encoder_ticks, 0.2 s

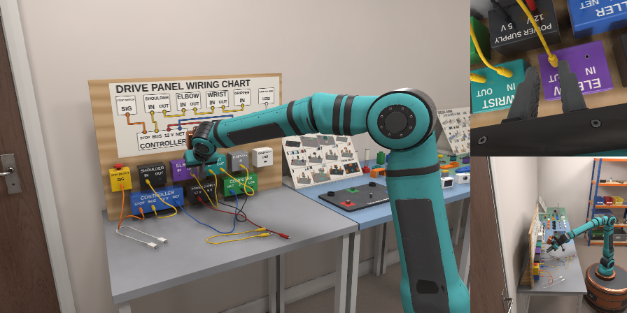R joints -42 7 96 -38 40 54, 723 468 187, 73 12 -67, -16 99 0, 22. Camera -416 562 517, 95 -20 -24, -22 -98 -4
1576,2129,3144,1612,2501,2664,22

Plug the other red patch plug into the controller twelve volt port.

1521,2070,3208,1541,2596,2814,22
